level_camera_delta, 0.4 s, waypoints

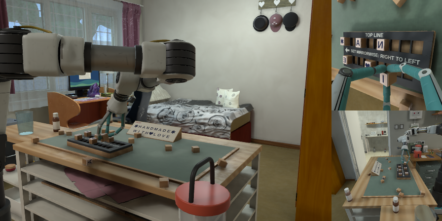R -254 304 1159, -37 84 40, 31 52 -80, 20, tips 0 -6 200, 6 3 200, -31 18 202. Base. Camera 398, 0 17 99, 100 0 0

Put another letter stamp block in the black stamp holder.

R497525500504496502485t500501500i498500499m502499499
